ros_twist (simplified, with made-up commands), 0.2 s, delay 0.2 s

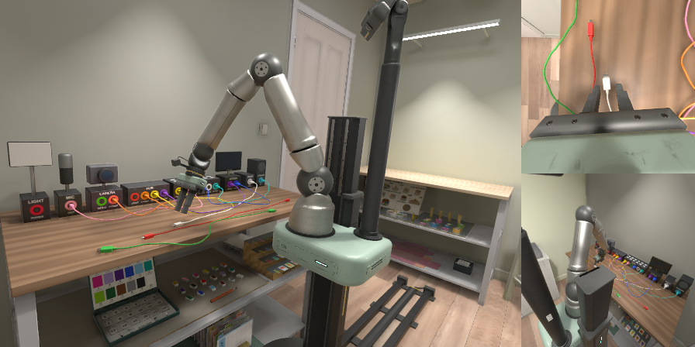R 318 -354 58, 41 6 -91, 13 -99 0, 29. Base. Camera 783 491 364, -70 -70 -17, -71 70 6

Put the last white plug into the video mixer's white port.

twist: {linear: {x: 0.000, y: 0.000, z: -0.002}, angular: {x: 0.00, y: 0.00, z: 0.00}}
gripper: {position: 0.029}
cmd_vel: {linear: {x: 0.000, y: 0.000}, angular: {z: 0.00}}
